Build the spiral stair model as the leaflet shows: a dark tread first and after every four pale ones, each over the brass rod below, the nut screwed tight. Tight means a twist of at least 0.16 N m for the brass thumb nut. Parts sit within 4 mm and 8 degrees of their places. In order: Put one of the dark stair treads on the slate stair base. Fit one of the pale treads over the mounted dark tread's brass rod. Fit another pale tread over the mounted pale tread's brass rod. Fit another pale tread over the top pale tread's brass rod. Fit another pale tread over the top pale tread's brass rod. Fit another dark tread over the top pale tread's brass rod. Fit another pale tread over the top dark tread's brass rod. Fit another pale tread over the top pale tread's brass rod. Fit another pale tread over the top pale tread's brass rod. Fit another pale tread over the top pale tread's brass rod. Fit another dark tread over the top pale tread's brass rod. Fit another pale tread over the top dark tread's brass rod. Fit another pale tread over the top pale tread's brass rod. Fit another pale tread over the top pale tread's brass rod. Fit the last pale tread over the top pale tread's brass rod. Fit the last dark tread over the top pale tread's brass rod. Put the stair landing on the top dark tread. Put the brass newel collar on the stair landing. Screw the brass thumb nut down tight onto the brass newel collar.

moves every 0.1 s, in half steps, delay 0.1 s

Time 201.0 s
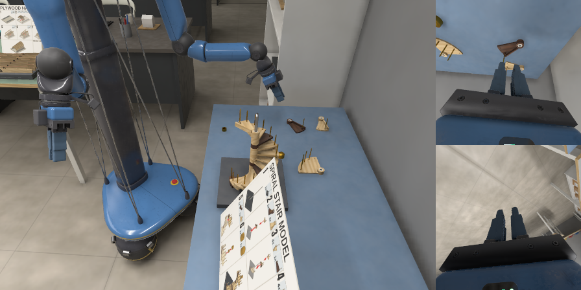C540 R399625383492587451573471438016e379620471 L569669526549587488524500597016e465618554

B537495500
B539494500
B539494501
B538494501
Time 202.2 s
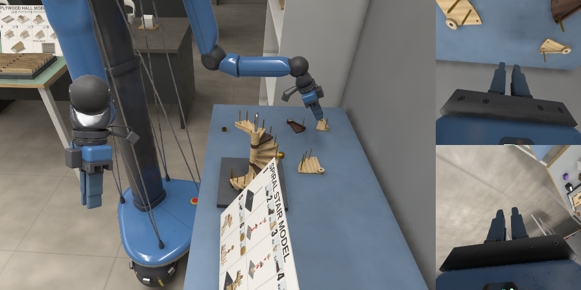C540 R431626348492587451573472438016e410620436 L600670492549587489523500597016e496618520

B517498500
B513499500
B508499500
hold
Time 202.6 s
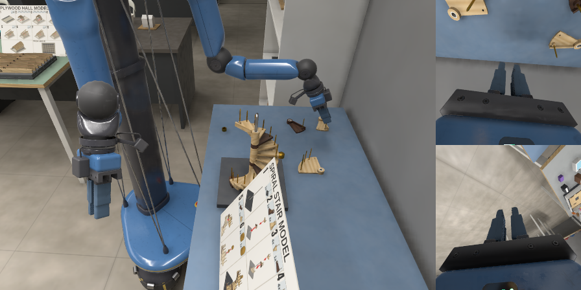C540 R437626343492587451573472438016e414620432 L605670487549587489523500597016e500618516

hold
hold
hold
hold
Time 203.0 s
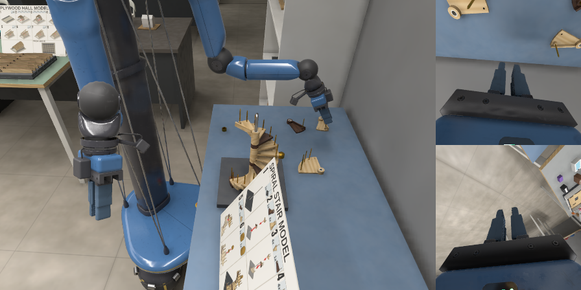C540 R436625343492587451573471438016e414620432 L605669487549587488523500597016e500618516

hold
L506508519500486500500
L510516543500472500500
L516526572500460500500
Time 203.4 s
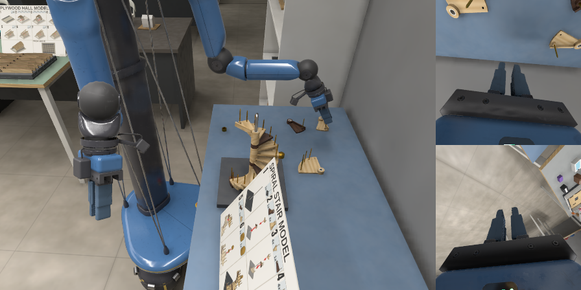C540 R436626343492587451573472438016e414620432 L606671490549587492516500599016e500618516

L525534592500450500500
L531538600500446500500
L536540596500448500500
L531538574502460499500
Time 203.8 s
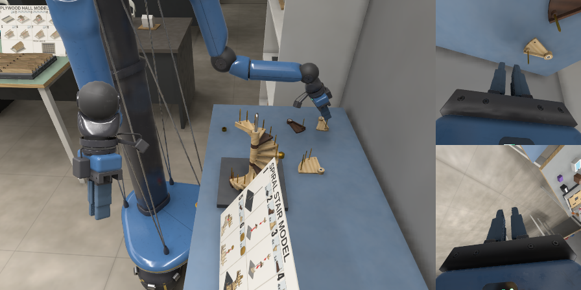C540 R436625343492587451573471438016e414620432 L613680512548587512474500597016e507616517

L521530548502472499500
L511516524
L503502507500496500500
hold
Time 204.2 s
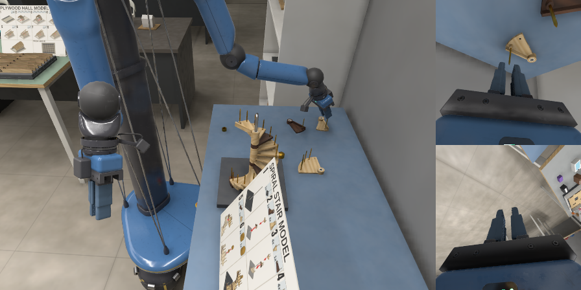C540 R436626343492587451573471438016e414620432 L616684519546587519462500593016e512615517

hold
L505514502500506500500
L511530504500512500500
L516544506500510500500
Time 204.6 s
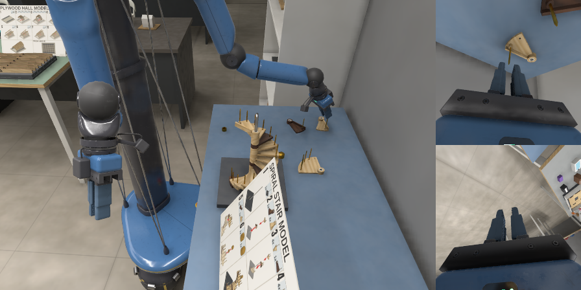C540 R436626343492587451573471438016e414620432 L617686519547587518465500594016e513614517

L521548508500506500500
L517538508
L509524505
L503510501
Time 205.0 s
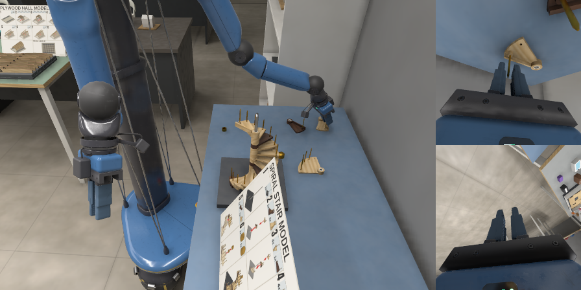C540 R436626343492587451573471438016e414620432 L621695521547587516469500595016e521611518

hold
hold
hold
L500500500500500500484
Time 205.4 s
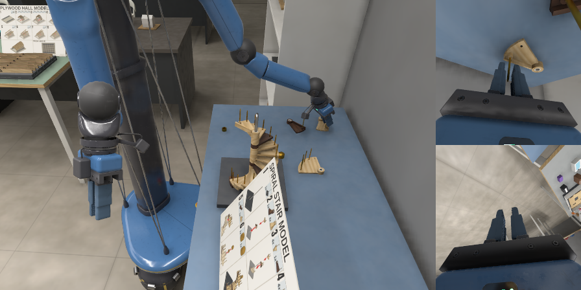C540 R436626343492587451573471438016e414620432 L621696521547587516469500595016e521610518

hold
L500500500
hold
L500496500
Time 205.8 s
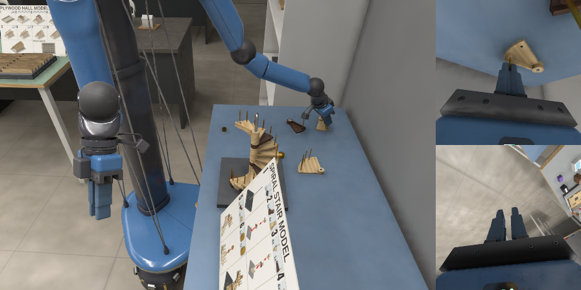C540 R436626343492587451573471438016e414620432 L621696521547587516469500595003e521610517

L500484500
L500468500
L500442500
L498426501
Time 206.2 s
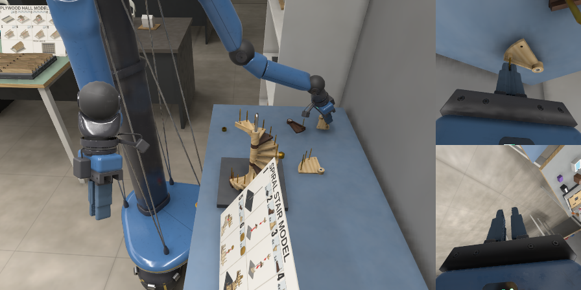C540 R436626343492587451573471438016e414620432 L621691520547587516469500595003e517612518

L500436500
L500458500
L500480500
hold
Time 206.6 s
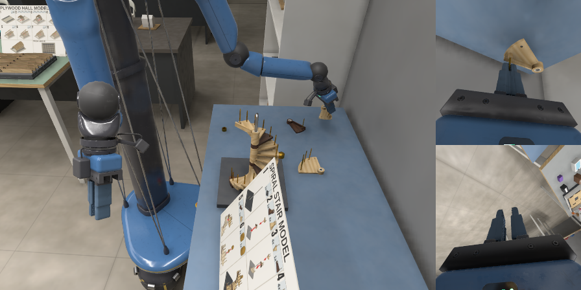C540 R436626343492587451573471438016e414620432 L621679520547587516469500595003e514613518

hold
hold
L500496500
R498490501e500490500 L500488500e500490500
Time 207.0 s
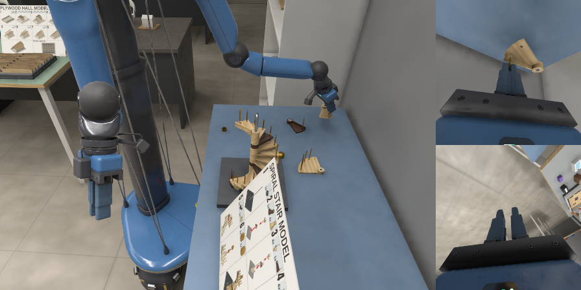C540 R436626343492587451573471438016e414620432 L621679520547587516469500595003e514613518

R500472500e500474500 L500474500e500474500
R500458500e501462497 L500460500e500462500
R500452500e502458495 L500452500e498460501
R498452501e502460495 L498450501e498460501
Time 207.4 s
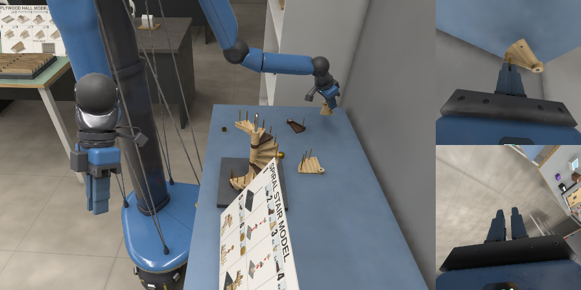C540 R436619343492587451573471438016e414613431 L621672520547587516469500595003e514606518

R498456501e501460497 L498456501e498460501
R500470500e498460505 L500470500e502460499
Re497474508 Le502472499
R500498500
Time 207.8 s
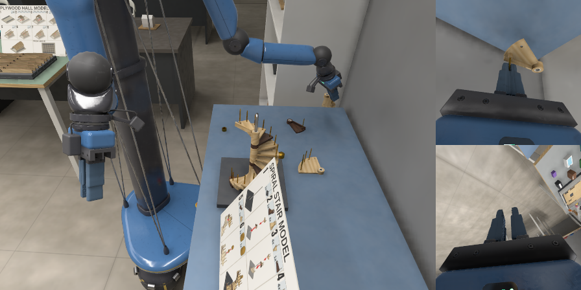C540 R436610343492587451573471438016e414605432 L621664520547587516469500595003e515598518

hold
hold
hold
L489476494
